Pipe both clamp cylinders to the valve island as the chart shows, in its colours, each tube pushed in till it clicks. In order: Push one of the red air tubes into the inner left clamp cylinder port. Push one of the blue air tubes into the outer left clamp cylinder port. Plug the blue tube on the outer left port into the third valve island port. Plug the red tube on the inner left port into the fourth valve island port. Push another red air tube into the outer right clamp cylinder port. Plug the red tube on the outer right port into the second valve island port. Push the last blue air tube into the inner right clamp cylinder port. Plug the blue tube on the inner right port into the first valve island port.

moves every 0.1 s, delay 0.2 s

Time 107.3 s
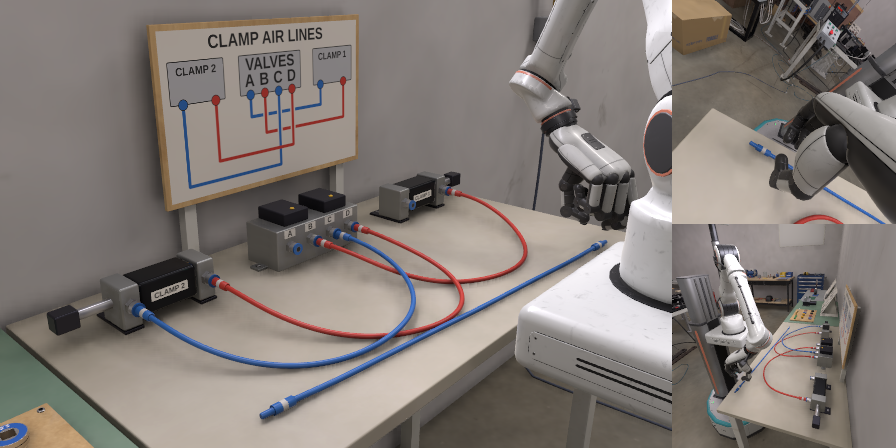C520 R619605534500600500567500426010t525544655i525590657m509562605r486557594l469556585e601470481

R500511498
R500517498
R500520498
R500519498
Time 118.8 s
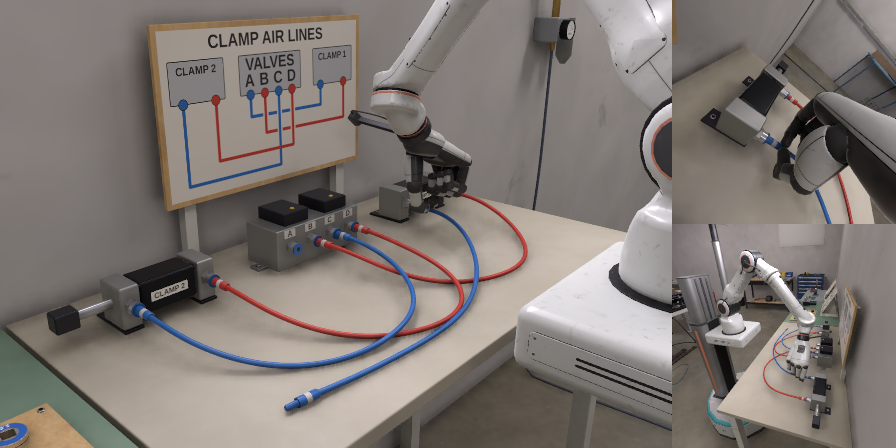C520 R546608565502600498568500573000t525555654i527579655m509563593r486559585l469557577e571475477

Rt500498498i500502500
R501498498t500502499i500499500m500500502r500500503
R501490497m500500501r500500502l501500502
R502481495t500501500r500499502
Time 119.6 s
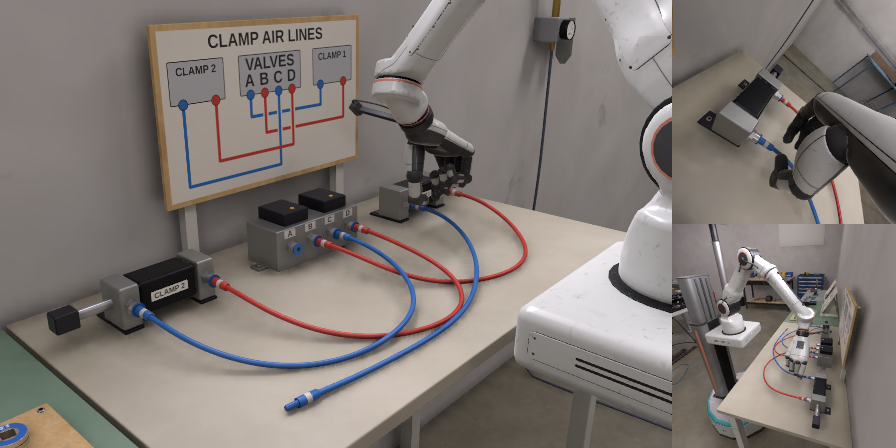C520 R547601563502600498567500574010t525544655i525590657m509562605r486557593l470556584e574471472

R484490453499489500500
R482495451499487500500
R483499451499486500500
R483499451499486501500
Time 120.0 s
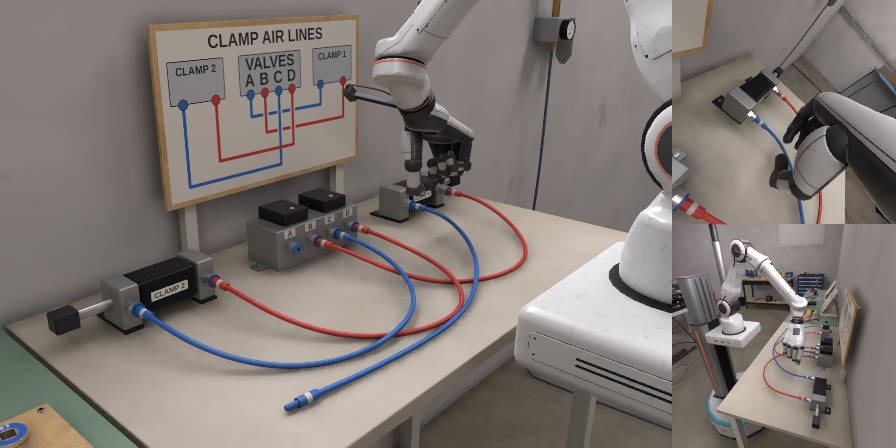C520 R542593546502600499557500582010t525544655i525590657m509562605r486557594l469555584e578462458

R483498452499486501500
R483498452499485501500
R482499451498485501500
R482499451498485500500
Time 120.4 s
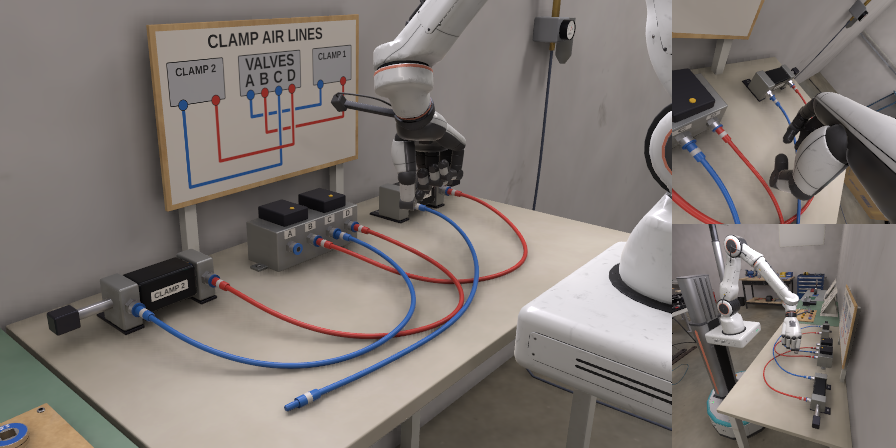C520 R534592525502600500538499592010t525544655i525590657m509562605r486557594l469555584e583457446

R483499453498484500500
R482500452498483501500
R483502452498483501500
R483503452498483501500
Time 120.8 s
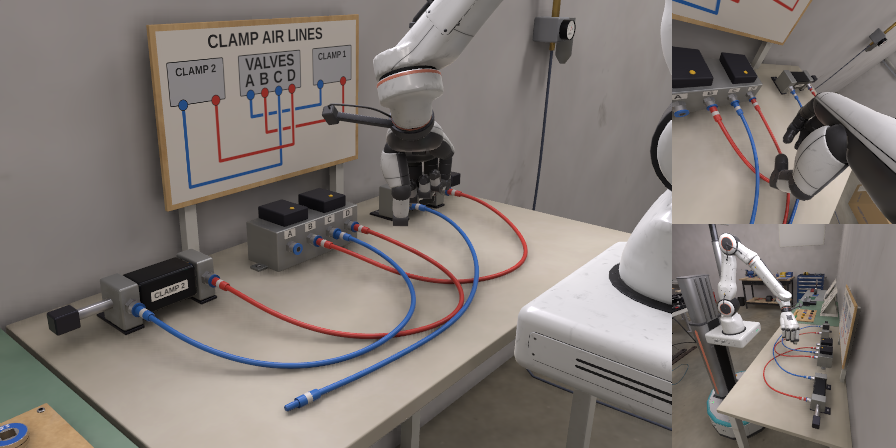C520 R526592503503600501516499599010t525544655i525590657m509562605r486557594l469555584e588454436

R482504452498484501500
R482505453498484501500
R483507453498484501500
R482507453498484501500
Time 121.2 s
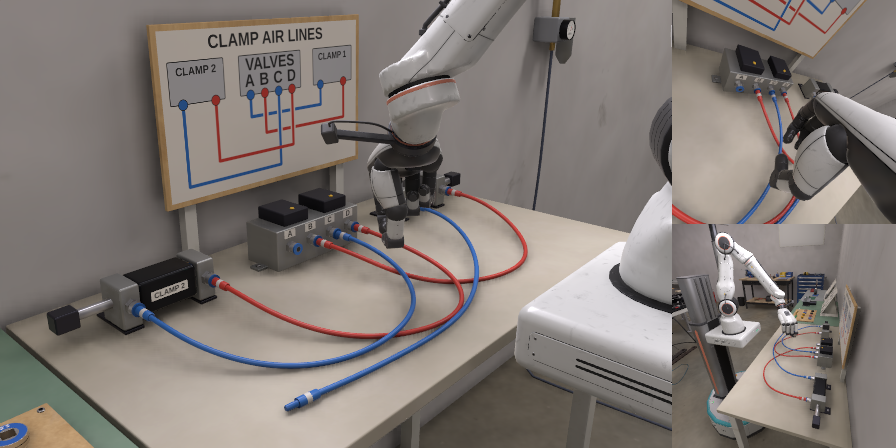C520 R519593482502600502491499600010t525544655i525590657m509562605r486557594l469555584e593453431

R482507453498484501500
R482507452497485501500
R482507452497485500500
R482507453498486500500
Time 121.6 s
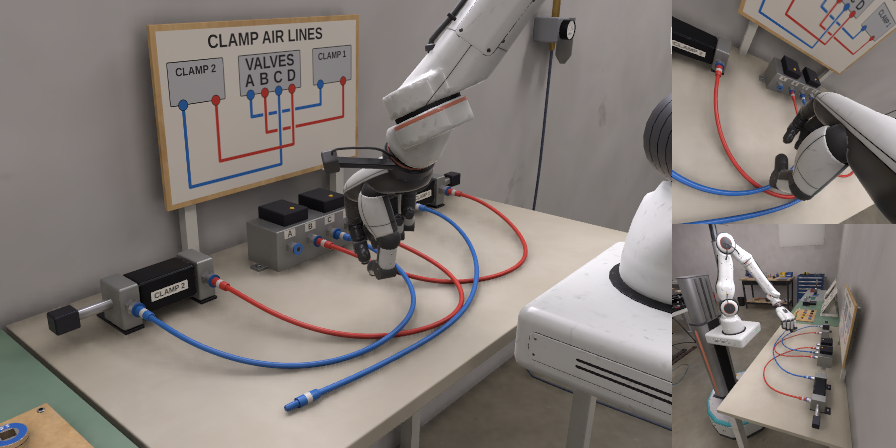C520 R511596461501600502467498594010t525544655i525590657m509562605r486557594l469555584e592453428

R482508453498487501500
R483508455498488501500
R484510458498489500500
R486513463498490500500
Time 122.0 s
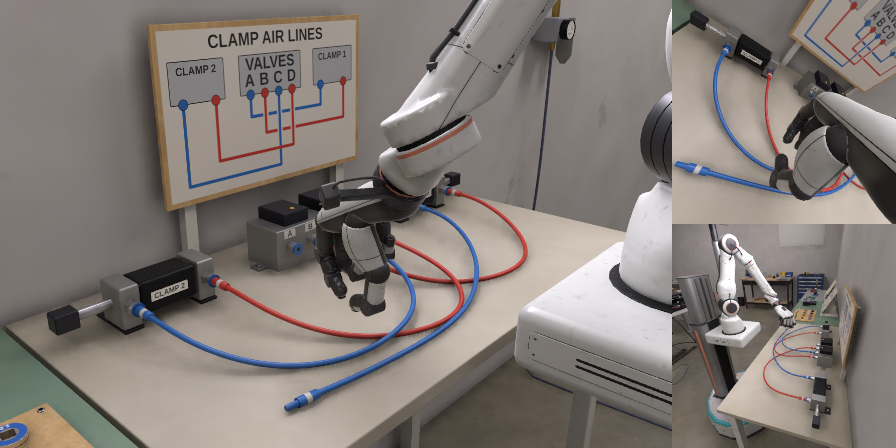C520 R504599440501600502449499586010t525544655i525590657m509562605r486557594l469555584e587454424

R490516472498493501500
R492517479498495501500
R495516486
R497512492
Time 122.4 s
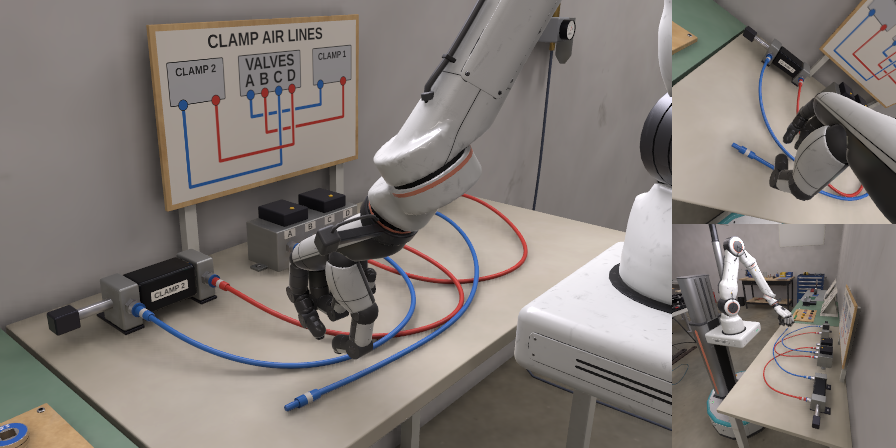C520 R498604424500600501437499578010t525544655i525590657m509562605r486557594l469555584e579456419

R498506496
hold
hold
R501500500500500500500
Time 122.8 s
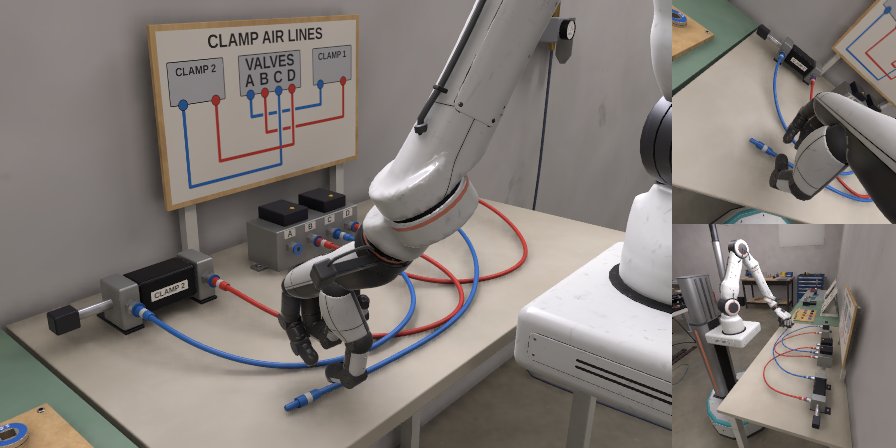C520 R496610419500600500436500577010t525544655i525590657m509562605r486557594l469555584e573458416

R501500500
R501501500
R501507500500501500500
R501514499500502500500
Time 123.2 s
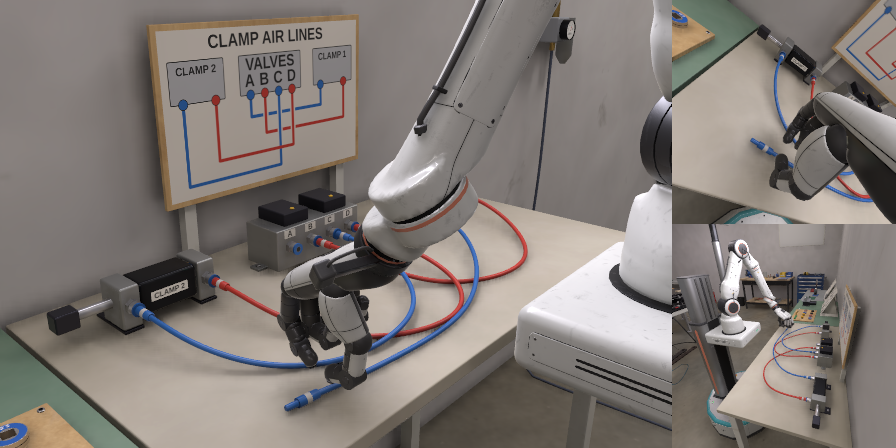C520 R496610419500600500436500576010t525544655i525590657m509562605r486557594l469555584e573459416

R501517499500502500500
R501514500500502501500
R501511500
R501507500
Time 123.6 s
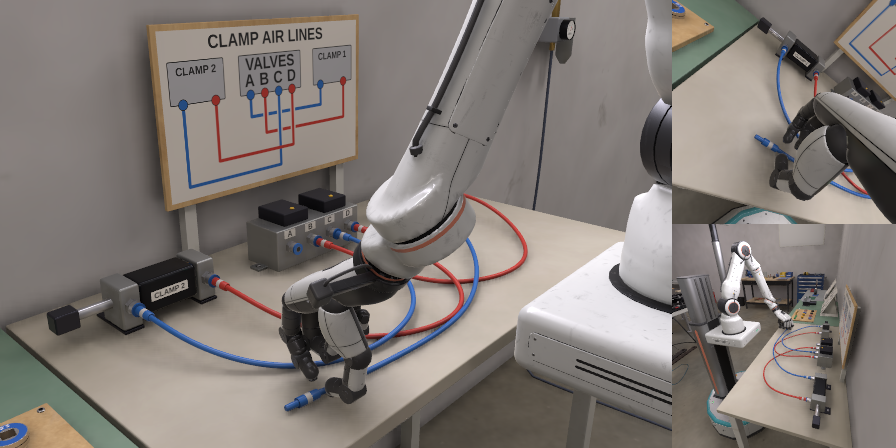C520 R496615419501600500437500578010t525544655i525590657m509562605r486557594l469555584e568461414

R501504500
hold
Ri500501501
Rt500503499i500498500m500500499r500500499l501501499
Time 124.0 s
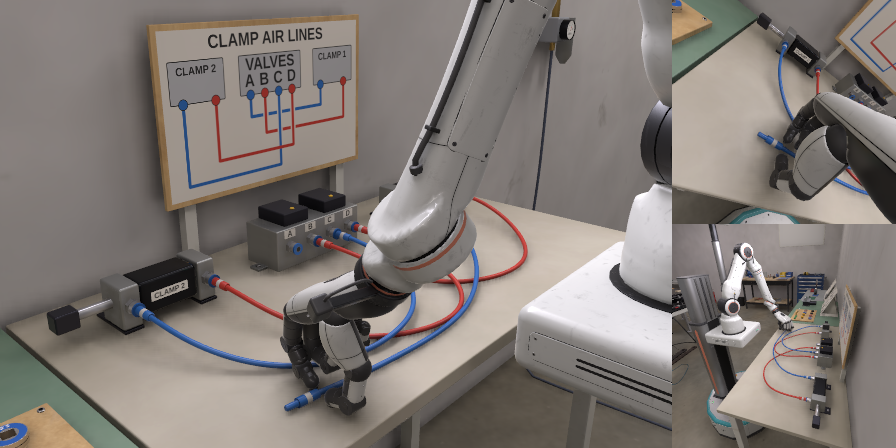C520 R496618418499600500438499579010t524544654i525589655m509562605r486557594l469555584e565463412

Rt501506498i501495499m500500496r500500496l501501497
R501502501t502513495i502488496m500500495l501501496
R502500501t502519492i503482492m500500495r500500496
Rt502518492i503484492m500500495r500500496l501501497
Rt501513495i502488495m500500496r500500496l501501497
